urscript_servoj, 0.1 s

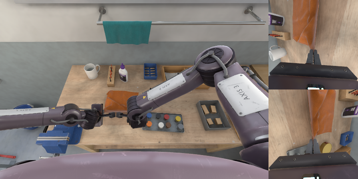R joints 83 4 -128 102 -57 -46 98, 413 -14 67, 52 0 -85, 85 0 52, 2. L joints 60 59 -109 118 -20 -54 26, 414 191 68, 52 0 -85, -85 0 -52, 2. Torso joints 920. Base. Head 0 56. Camera 127 2 738, 56 0 -83, 0 -100 0
servoj([1.4433, 0.0755, -2.2403, 1.7877, -1.0005, -0.8103, 1.7135]) # right
rq_move(251) # right
servoj([1.0394, 1.0285, -1.9003, 2.0640, -0.3455, -0.9498, 0.4503]) # left
rq_move(250) # left
set_torso([0.920])
set_base([0.000, 0.000, 0.0000])
set_head([-0.0006, 0.9783])

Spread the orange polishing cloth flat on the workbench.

servoj([1.3841, 0.0548, -2.2639, 1.7755, -0.9911, -0.8378, 1.7305]) # right
rq_move(255) # right
servoj([1.0035, 1.0232, -1.9605, 2.0553, -0.2421, -0.9564, 0.3947]) # left
rq_move(255) # left
set_base([0.000, 0.000, 0.0001])
